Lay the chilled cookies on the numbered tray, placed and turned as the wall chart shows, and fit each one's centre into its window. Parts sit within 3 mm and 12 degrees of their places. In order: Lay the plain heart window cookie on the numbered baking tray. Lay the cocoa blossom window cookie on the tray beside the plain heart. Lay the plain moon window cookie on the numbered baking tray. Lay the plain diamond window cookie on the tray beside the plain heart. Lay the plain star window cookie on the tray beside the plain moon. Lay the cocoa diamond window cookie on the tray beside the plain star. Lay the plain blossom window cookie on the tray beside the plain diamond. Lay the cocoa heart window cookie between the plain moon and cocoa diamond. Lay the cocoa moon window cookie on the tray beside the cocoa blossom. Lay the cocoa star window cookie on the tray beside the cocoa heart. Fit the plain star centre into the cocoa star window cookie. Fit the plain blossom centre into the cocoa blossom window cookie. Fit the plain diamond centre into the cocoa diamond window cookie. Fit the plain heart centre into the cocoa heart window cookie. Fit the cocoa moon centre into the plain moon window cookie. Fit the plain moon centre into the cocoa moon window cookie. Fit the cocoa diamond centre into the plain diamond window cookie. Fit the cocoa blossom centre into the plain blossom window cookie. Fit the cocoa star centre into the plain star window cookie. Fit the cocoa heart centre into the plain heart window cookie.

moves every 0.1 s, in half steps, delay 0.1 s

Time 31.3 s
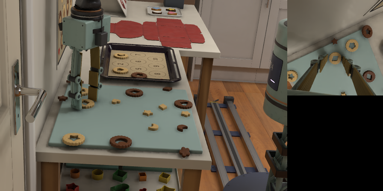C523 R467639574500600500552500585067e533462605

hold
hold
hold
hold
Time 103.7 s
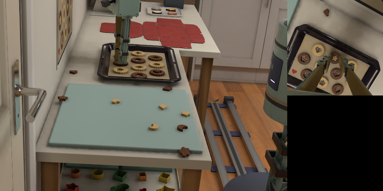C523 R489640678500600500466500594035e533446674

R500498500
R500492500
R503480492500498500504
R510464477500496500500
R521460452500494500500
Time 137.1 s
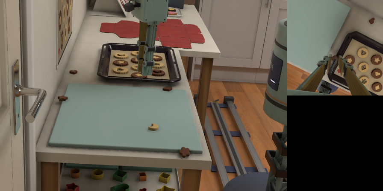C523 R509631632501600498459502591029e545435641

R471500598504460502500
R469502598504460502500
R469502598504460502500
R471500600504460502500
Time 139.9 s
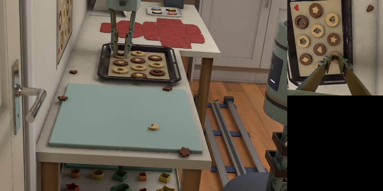C523 R488640699500600500402500518029e534447689

hold
hold
hold
R500498500
R500492500
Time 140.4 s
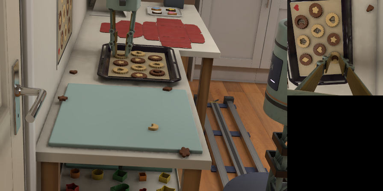C523 R488640699500600500402500518037e534447689

R501480490
R504464476
R510460447500502500500
R514470415500504500500
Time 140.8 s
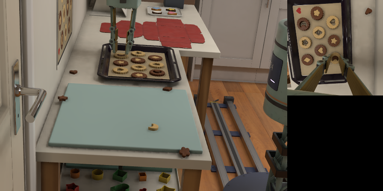C523 R489635696500600500402500518037e538442685

R519486392500506498500
R518496386500506498500
R520498386498504498500
R520500386498504500500
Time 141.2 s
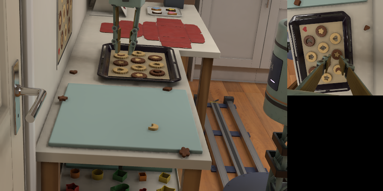C523 R493632674500600501402499522037e539439668

R522500384496504500500
R522500384496506498500
R520502386496506498500
R520500386
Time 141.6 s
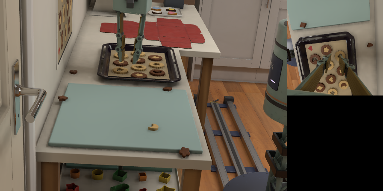C523 R497632650499600502403499525037e541438651

R520500386496504498500
R520500384496506498500
R520502382
R520500384496504498500
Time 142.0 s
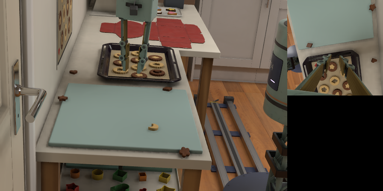C523 R502632627500600502404499529037e544438633

R520500386496506498500
R520500386496506500500
R520500384496504500500
R518500382496504498500
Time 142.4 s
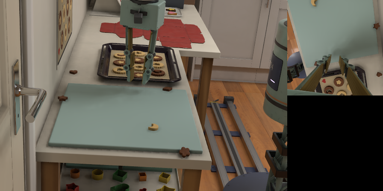C523 R507632600499600502405499532037e549438617

R520500382496504498500
R520502384496504498500
R520502384496506500500
R518502384
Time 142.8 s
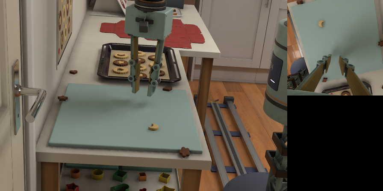C523 R511632579500600502406499535037e555441601

R520500384496504498500
R518500384496504498500
R519504392496506500500
R518508407
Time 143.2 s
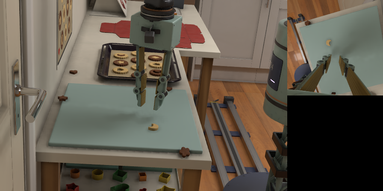C523 R515632555500600502408499538037e560444587

R511514429496502500500
R505520458496502498500
R503520480
R500512494
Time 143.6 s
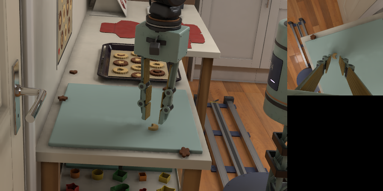C523 R517635543500600502409499541037e561449580

hold
hold
hold
R498506500
